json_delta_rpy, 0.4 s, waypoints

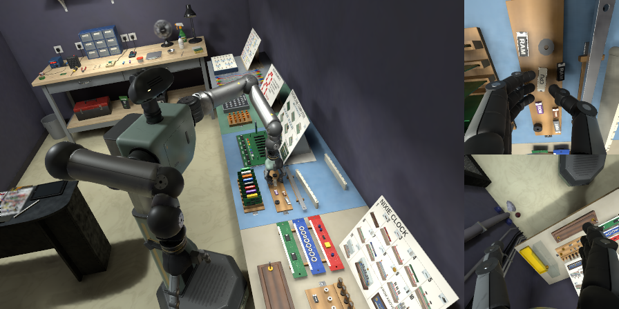R 429 -524 451, 0 0 -100, 0 100 0, 126, tips 0 -75 145, 23 74 147, 0 74 147, -23 74 147. L 422 340 45, -1 -1 -100, 95 30 -1, 22, tips 0 21 145, 23 -19 146, 0 -19 146, -23 -19 146. Base. Camera 789 -895 1188, -35 73 -59, 93 34 -13

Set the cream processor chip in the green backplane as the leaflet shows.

{"right": {"position": {"x": 0.2, "y": 0.4, "z": 0.2}}, "left": {"position": {"x": -1.1, "y": 0.9, "z": -20.6}, "rotation": {"roll": 0.0, "pitch": 0.1, "yaw": 0.0}, "grip": 0.11, "thumb": {"thumb_x": 0.0, "thumb_y": -5.0, "thumb_z": 0.0}, "index": {"index_x": 0.0, "index_y": 4.0, "index_z": 0.0}, "middle": {"middle_x": 0.0, "middle_y": 4.0, "middle_z": 0.0}, "ring": {"ring_x": 0.0, "ring_y": 4.0, "ring_z": 0.0}}}
